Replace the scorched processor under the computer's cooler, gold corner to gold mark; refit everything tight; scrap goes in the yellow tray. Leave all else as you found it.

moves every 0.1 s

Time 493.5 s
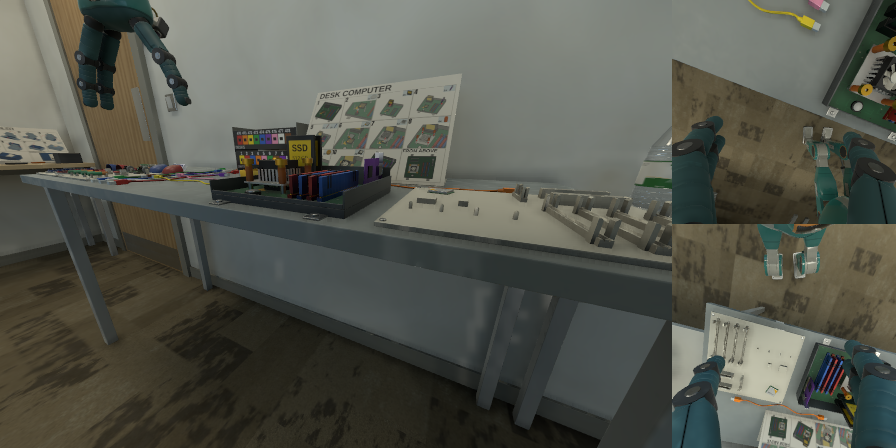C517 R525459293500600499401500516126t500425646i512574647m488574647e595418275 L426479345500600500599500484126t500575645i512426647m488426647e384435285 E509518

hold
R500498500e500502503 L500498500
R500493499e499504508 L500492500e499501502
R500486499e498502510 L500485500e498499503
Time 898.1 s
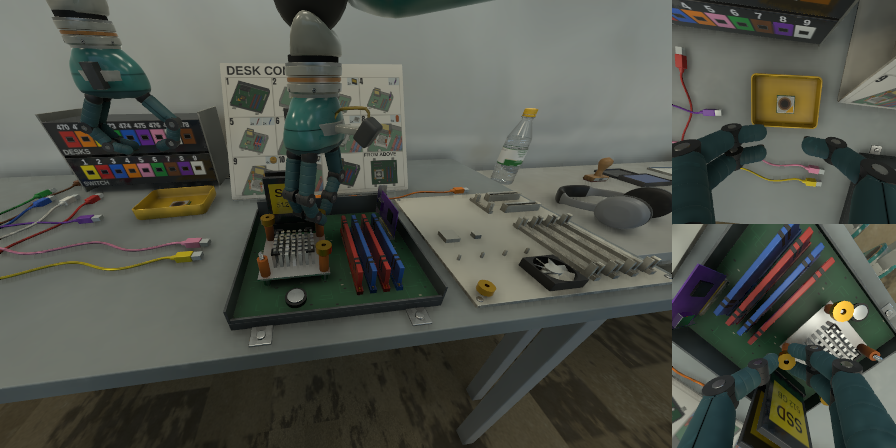C533 R495542321500600500445500417009t500487645i512512646m488513647e566473300 L417527352498600509598500520033t500526630i512476631m488475631e404467273 E492533

R501499499500557500500e501501500
R500499499500556500500i500491497m500489496
R500499499500556500500t500514494
R500499499500552501500t500511495i500492497m500491496e501501500
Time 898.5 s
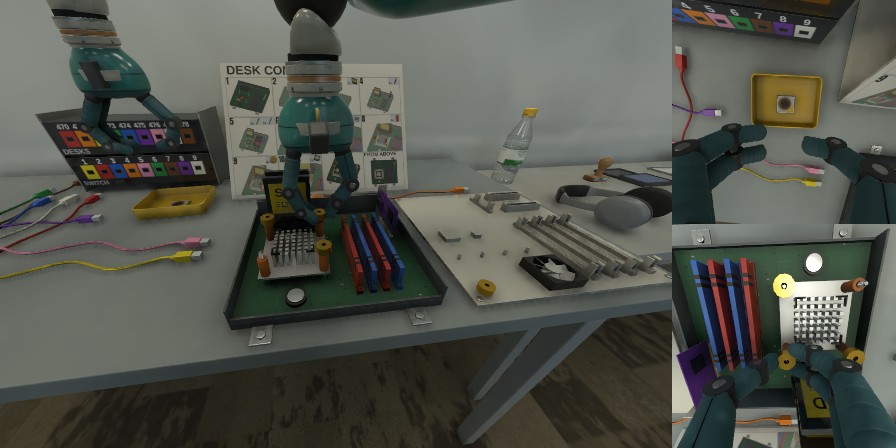C533 R495541320500600500400500495009t500487645i512512646m488513647e566474300 L417527352498600509598500520033t500526630i512476631m488475631e403467273 E492533

R500500499500533501500t500504499i500497499m500497499
R500500500500508500500t500499500i500501500m500501500
R500499501500479500500t500498500i500502500m500502500
R500500501500456499500t500497500i500503500m500503500
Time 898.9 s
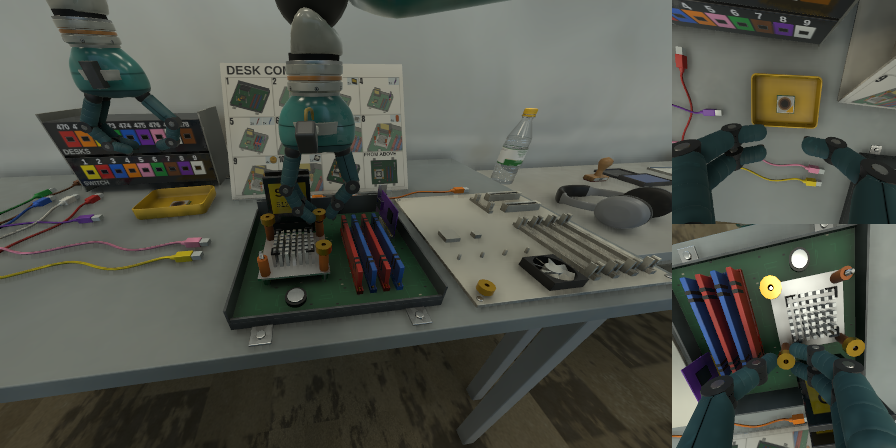C533 R495541321500600500400500492013t500484646i512514647m488515647e566474300 L417527352498600509598500520033t500526630i512476631m488475631e403467273 E492533

R500500501500446499500t500496500i500504500m500504500
R500500501500444499500
R499500501500444500500e499495500
R499500501500444500500
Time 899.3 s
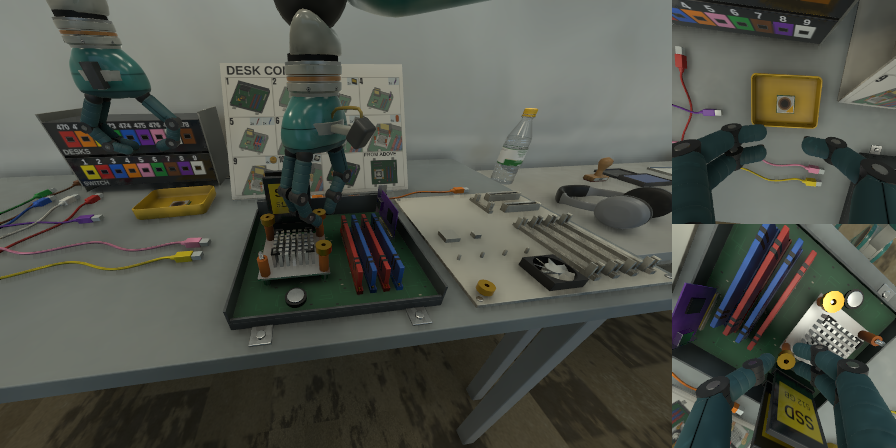C533 R494541321500600500438500421020t500481646i512518647m488518647e566473300 L417527352498600509598500520033t500526630i512476631m488475631e403467273 E492533

R499500500500444500500
R499501500500447499500t500505500i500495500m500495500
R499501500500466499500t500506500i500494500m500494500
R500500500t500506500i500494500m500494500
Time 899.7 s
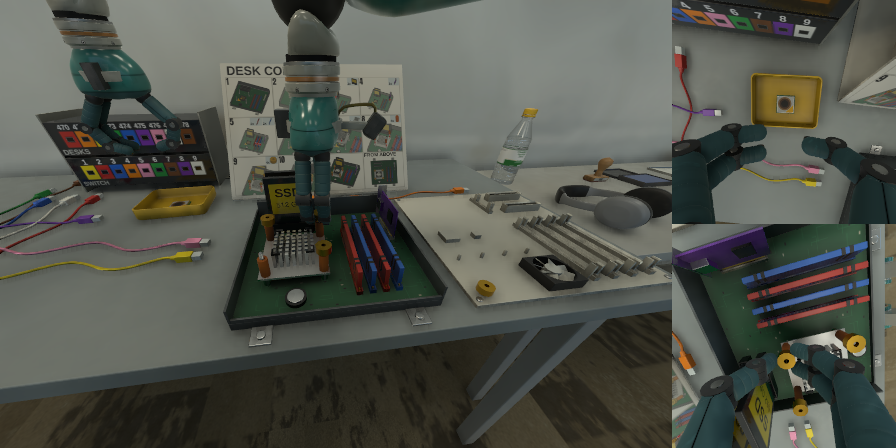C533 R494541321500600500493500400014t500484646i512515647m488515647e565472300 L417527352498600508598500520033t500526630i512476631m488475631e404467273 E492533

Rt500506500i500499500m500494500
R500500500500504500500t500504498i500496498m500497498
R501500500500523501500t500511495i500492496m500492496e501498500
R501501500500544501500t500513493i500489495m500490495
